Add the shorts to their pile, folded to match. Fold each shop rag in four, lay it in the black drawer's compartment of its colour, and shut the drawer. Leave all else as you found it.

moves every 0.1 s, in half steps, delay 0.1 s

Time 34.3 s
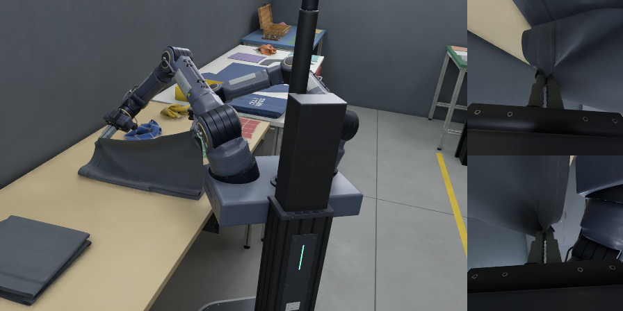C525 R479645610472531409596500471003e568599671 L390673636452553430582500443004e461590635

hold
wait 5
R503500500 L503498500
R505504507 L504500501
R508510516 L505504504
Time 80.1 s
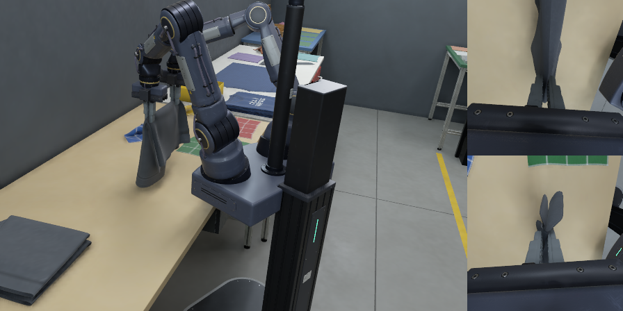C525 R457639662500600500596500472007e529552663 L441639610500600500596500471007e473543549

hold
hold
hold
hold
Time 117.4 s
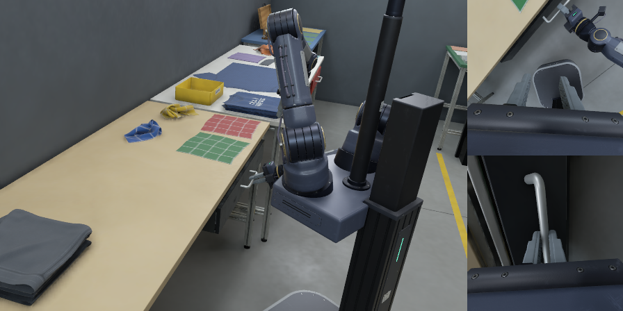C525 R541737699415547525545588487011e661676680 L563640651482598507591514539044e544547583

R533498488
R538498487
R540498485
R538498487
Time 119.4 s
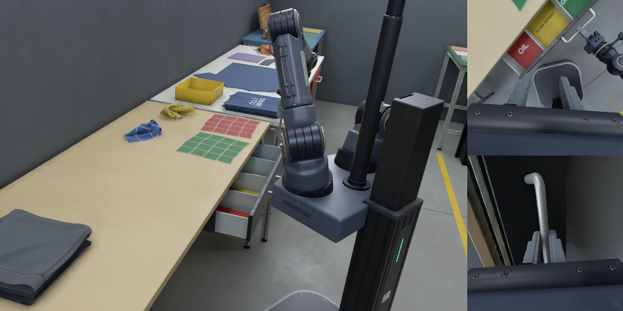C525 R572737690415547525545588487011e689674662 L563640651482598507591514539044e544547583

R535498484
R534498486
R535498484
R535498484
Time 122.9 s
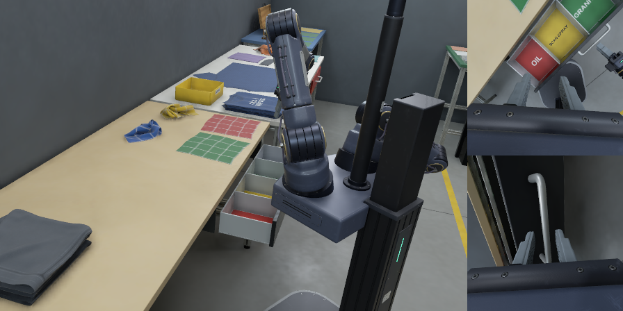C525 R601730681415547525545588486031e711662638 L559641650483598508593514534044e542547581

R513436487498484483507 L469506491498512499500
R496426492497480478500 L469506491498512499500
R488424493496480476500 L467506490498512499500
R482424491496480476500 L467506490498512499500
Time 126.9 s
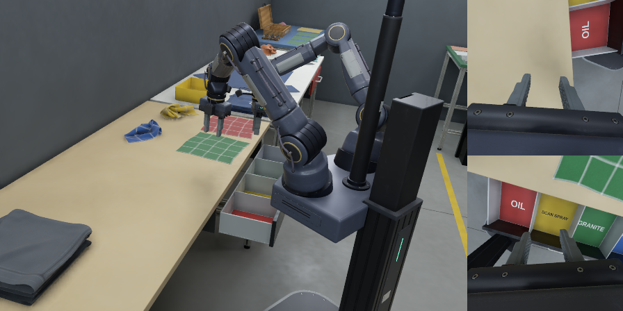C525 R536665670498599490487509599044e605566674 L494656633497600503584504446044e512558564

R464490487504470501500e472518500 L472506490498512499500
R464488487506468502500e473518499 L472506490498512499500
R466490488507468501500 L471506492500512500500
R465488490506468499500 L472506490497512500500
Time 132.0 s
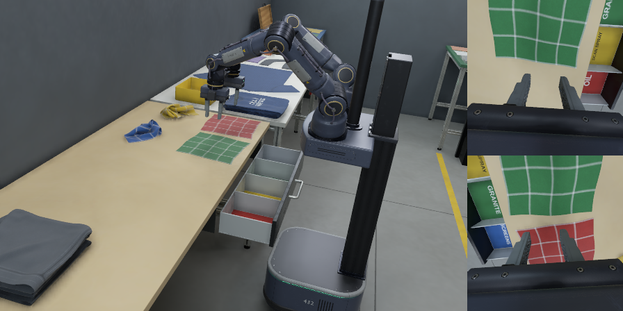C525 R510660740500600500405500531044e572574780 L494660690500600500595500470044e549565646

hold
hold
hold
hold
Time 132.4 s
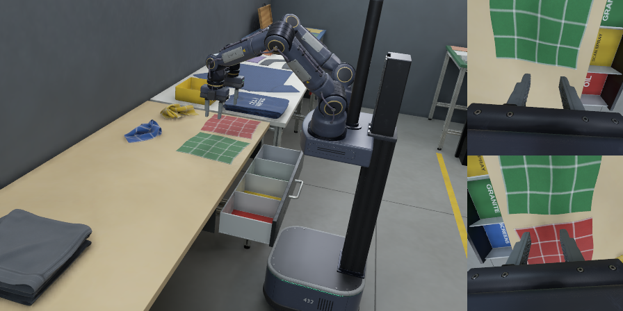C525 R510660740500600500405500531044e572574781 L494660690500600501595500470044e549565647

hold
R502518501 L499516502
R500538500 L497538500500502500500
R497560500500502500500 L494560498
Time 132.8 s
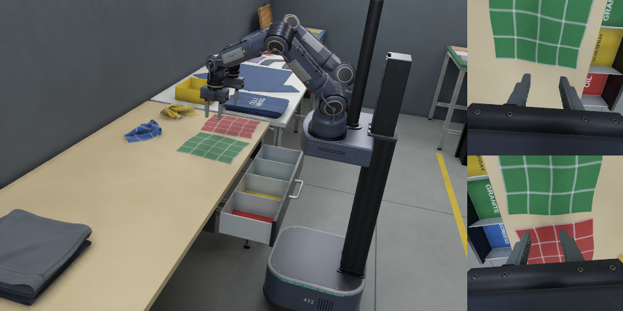C525 R510662740500600500405500531044e571575780 L493662690500600501595500470044e549566647

R496572502 L491572498500502500500
R496580502500502500500 L491580498499502502500
R496582502500502500497 L490582500499504502500
R494580501499504502500 L490578500
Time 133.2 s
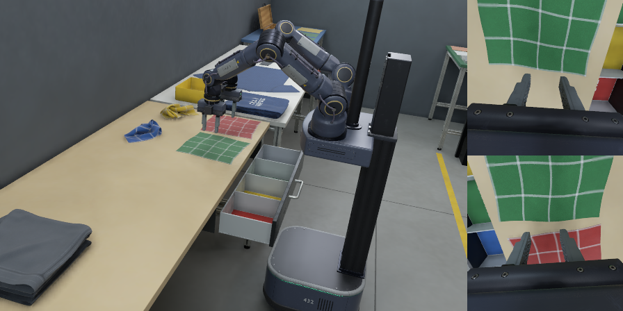C525 R508678740500600500405500532044e567582779 L491678689500600500595500468044e542573649

R496584502 L490582500500504500500
R496580502 L492580501
R497578500500502500500 L493578499500502500500
R499564502 L496562499
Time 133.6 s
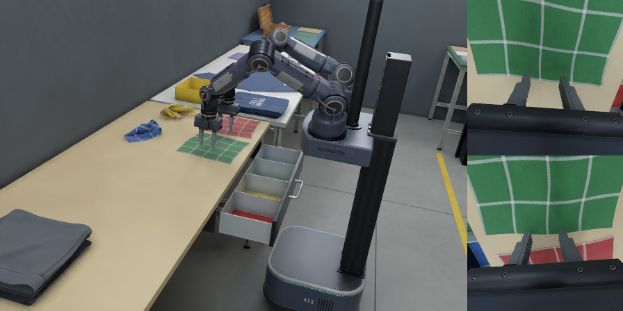C525 R507695740500600500406500534041e562591777 L489695689500600500594500466044e535583651

R500544500 L498542499
R502520501 L502520501
L503506500
hold
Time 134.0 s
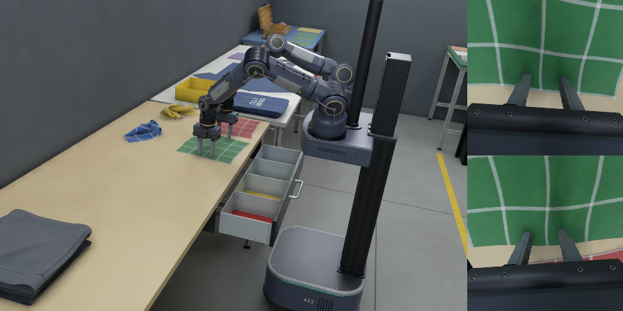C525 R506703740500600500406500534041e559598776 L488703689500600500594500466044e532590653

hold
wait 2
R503500500 L502500501
R503504500 L502502501
R502506501 L502504501
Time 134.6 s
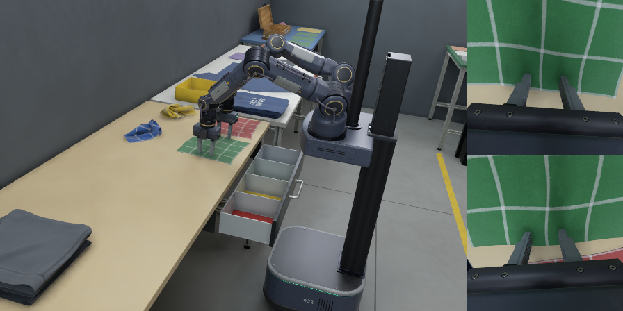C525 R507703740500600500406500534041e559598776 L488703689500600500594500466044e532590653

R502504501 L502504501
R502504501 L502504501
R503504500 L504504501
R502504501 L504504501
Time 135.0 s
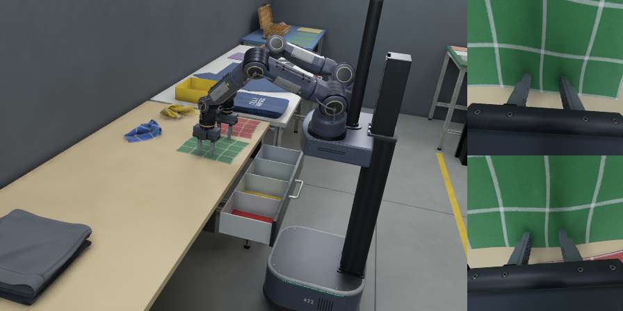C525 R506704740500600500406500534041e559599776 L488704689500600500594500466044e531591653

L503502500500502500497
hold
L503502500500500500500
hold
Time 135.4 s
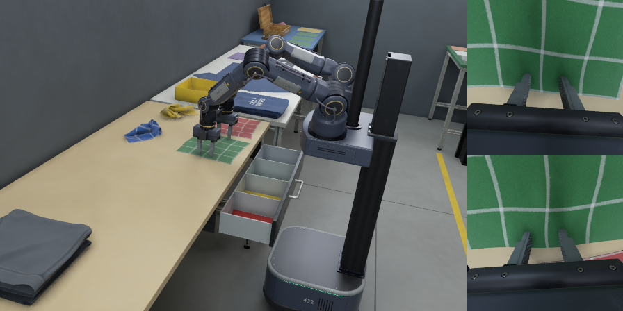C525 R506704740500600500406500534041e559599776 L488704689500600500594500465043e531591653

hold
hold
R504502501500500500494 L503502502500500500495
R504504501 L504504501
hold
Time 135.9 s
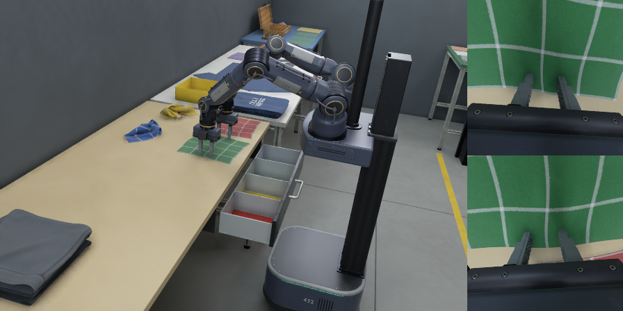C525 R506704740500600500406500534041e559599776 L488704689500600500594500466037e531591653

L503504500
hold
hold
R502506501500500500496 L503506500500500500495
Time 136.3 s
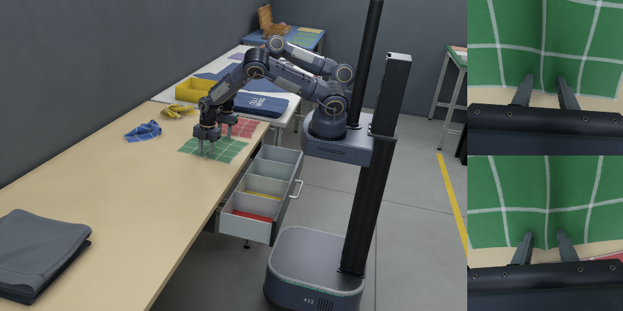C525 R506704740500600500406500534035e559599775 L488704689500600500594500466037e531591653

hold
L503504500
R504504501
hold
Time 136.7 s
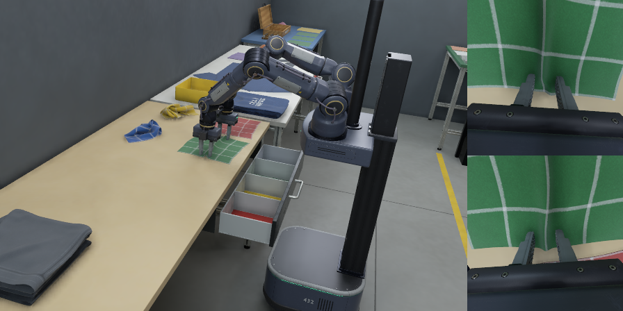C525 R506704740500600500406500534032e559599775 L488704689500600500594500466032e531591653

L504506501
R502504501500500500495 L504504501500500500495
hold
hold
R504506501
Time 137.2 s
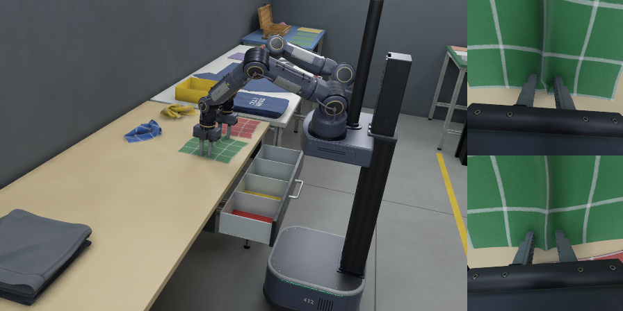C525 R506704740500600500406500534032e559599775 L488704689500600500594500466027e531591653

hold
R504504501 L503506500
R504504501500500500495 L503506500500500500495
hold
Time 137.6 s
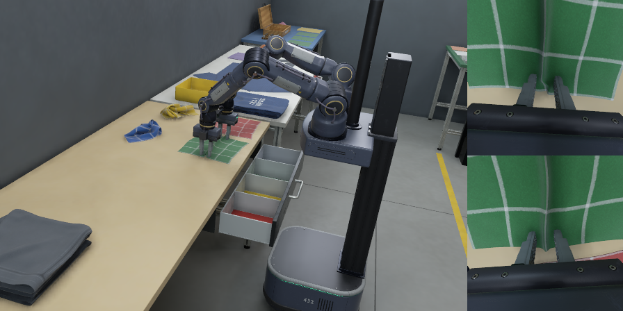C525 R506704740500600500406500534022e559599775 L488704689500600500594500466027e531591653

L503504500
hold
R503506502500500500495 L503504500501500498496
hold
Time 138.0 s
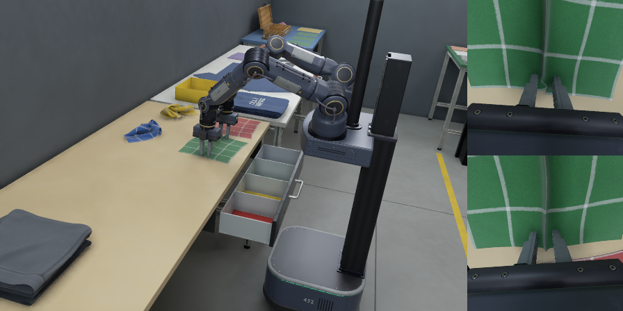C525 R506704740500600500406500534022e559599775 L488704689499600500594500466022e531591653

hold
R504504501
R504504501500500500495 L504506501500500500494
hold
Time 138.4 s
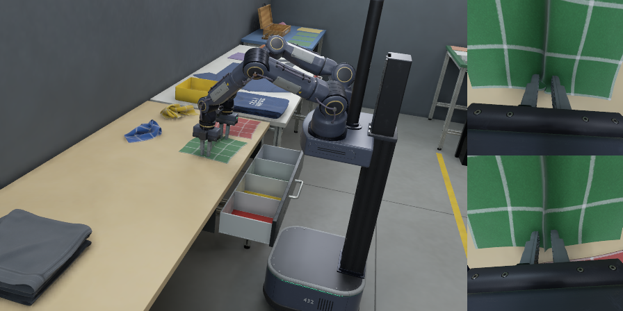C525 R507704740500600500406500534013e559599775 L488704689500600500594500466013e531591653

R502504501 L506504499
R502506501
R502506501500500500497 L504504498500500500497
R504504501500500500497 L503504500498500499497
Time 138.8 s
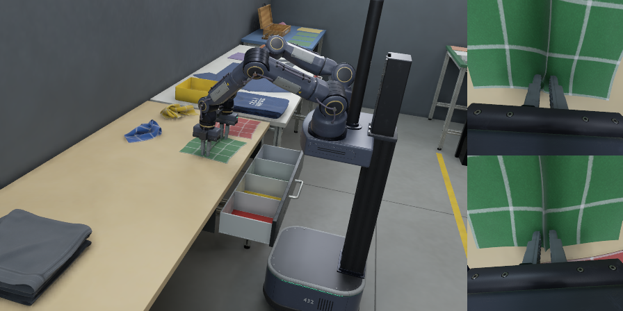C525 R506704740500600500406500534010e559599775 L488704689500600500594501466010e531591653

R504504501500500500497 L503506500
hold
L504504498500500500497
R502506501
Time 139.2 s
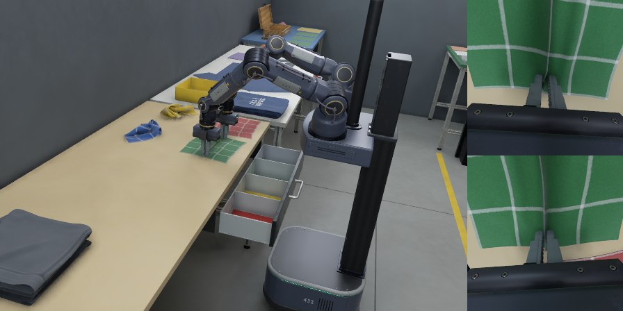C525 R507704740500600500406500534005e559599775 L488704689500600500594500466005e531591653

L504504498500500500503
R503504502
R503504502500500500495 L503506500500500500495
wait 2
L504504498
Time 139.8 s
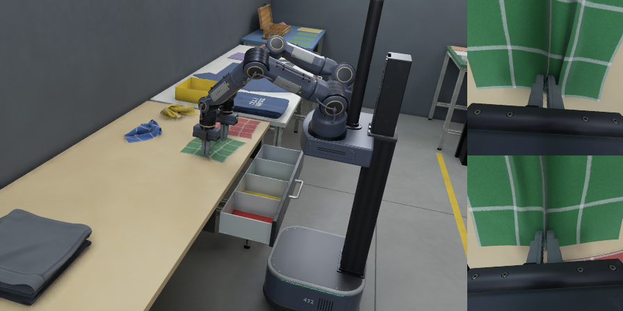C525 R506704740500600500406500534005e559599775 L488704689499600500594501466005e531591653

R503506502
hold
hold
R503504502 L504506498
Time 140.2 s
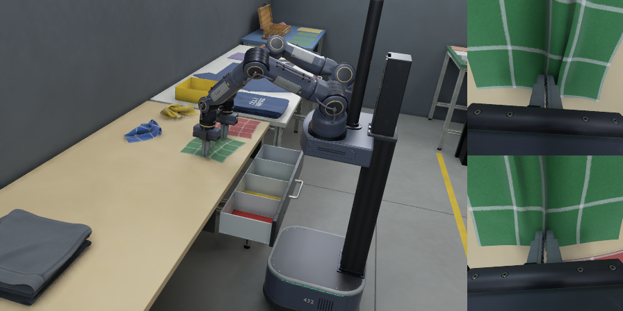C525 R506704740500600500406500535002e559599775 L488704689499600500594501466002e531591653

hold
hold
L504504498
R503506502
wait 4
R502496501 L503498500
R500488503 L500488500
R498478503 L497478500
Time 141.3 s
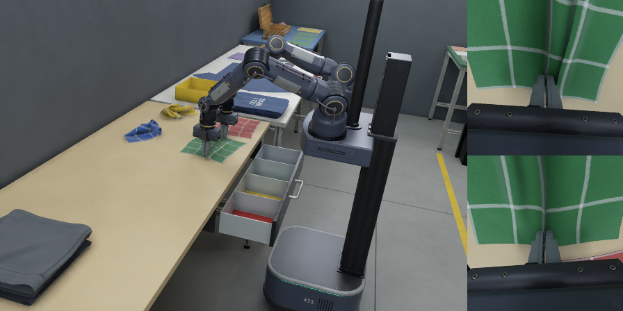C525 R506704740500600500406500535002e559599775 L488704689500600500594500466002e531591653

R495468503 L496468502
R495464503 L494464501
R493464505 L493462502
R493462505499500502500 L492462504500500497500
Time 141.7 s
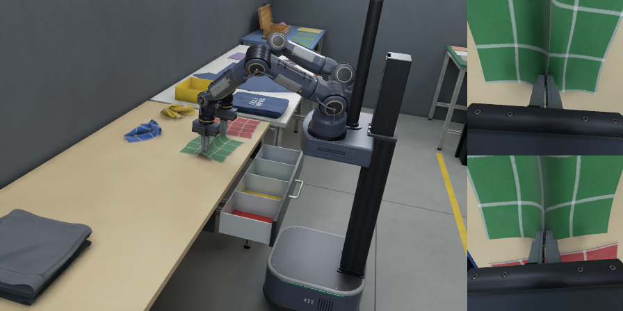C525 R505697741500600500406500534002e560595776 L486697690500600500594500466002e533587652

R491462505 L492462504
R491464505 L492464504
R491466505 L492466504
R491466505 L489464504
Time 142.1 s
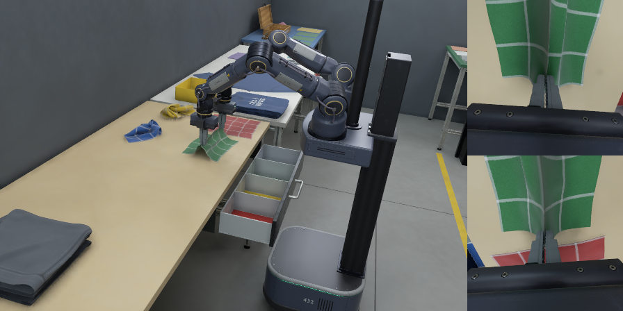C525 R502691741499600500406500534002e561593777 L484691690501600500594499466002e534585652

R491464505 L488464506
R488464506 L488466506
R487466507 L488466506
R487468507 L488466506
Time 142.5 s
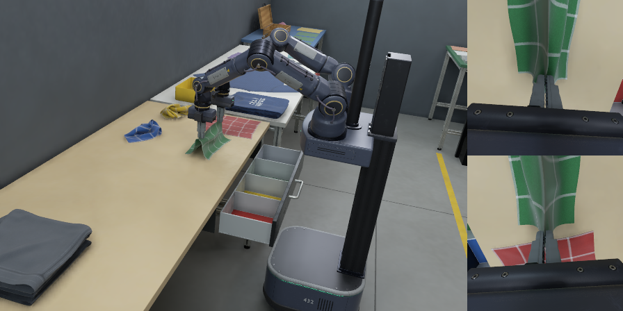C525 R500684742499600500406500534002e562590777 L482684691501600500594499465002e535583653

R487466507 L487466507
R488468506 L488468506
R491472505 L491470505
R492476504 L492476504
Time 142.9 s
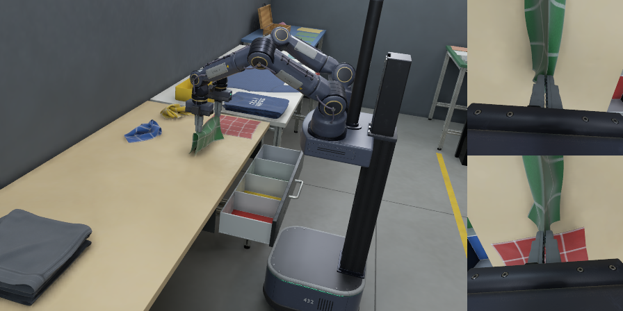C525 R497677743499600500406500534002e562589776 L479677692501600500594499465002e536582654

R495480503 L495482503
R499488502500500500500 L498490503
hold
hold
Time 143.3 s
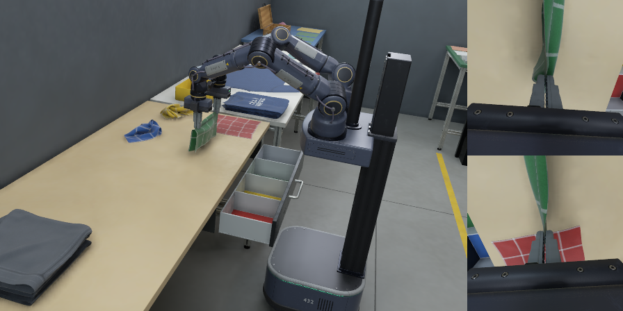C525 R495674744500600500406500534002e563589776 L477674693501600500594499465002e536581654

hold
hold
hold
hold
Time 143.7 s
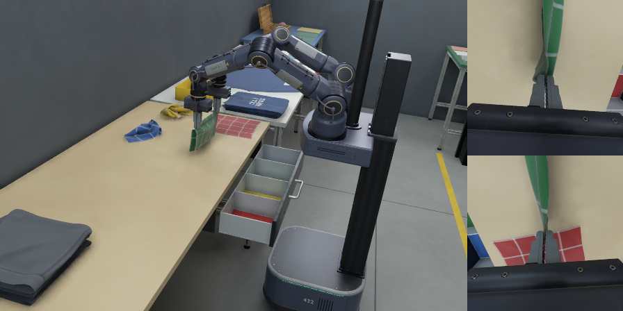C525 R495674744500600500406500534002e563589776 L477674693501600500594499465002e536581654

L503498500
hold
hold
hold
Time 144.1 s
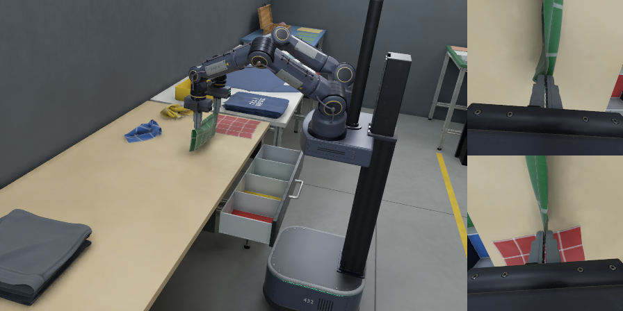C525 R495674744500600500406500534002e563589776 L477674693501600500594499465002e536581654

hold
hold
hold
hold
